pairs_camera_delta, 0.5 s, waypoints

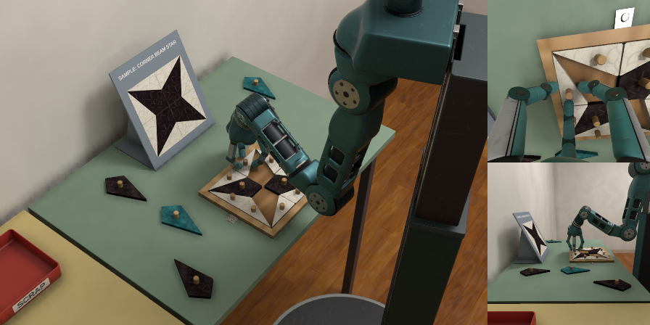R 4 -6 1820, 0 72 70, 26 67 -69, 33, tips 0 -28 153, 23 13 152, -18 11 152. Base. Camera 1290, 0 -72 -69

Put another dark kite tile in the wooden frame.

position x=-42 y=-25 z=-26 rotation rx=+0.1 ry=-3.3 rz=-3.0 grip=-2 thumb thumb_x=+0 thumb_y=+4 thumb_z=+0 index index_x=-2 index_y=-1 index_z=+1 middle middle_x=-3 middle_y=+2 middle_z=+1 | base forward=+0 left=+0 turn_left=+0.0
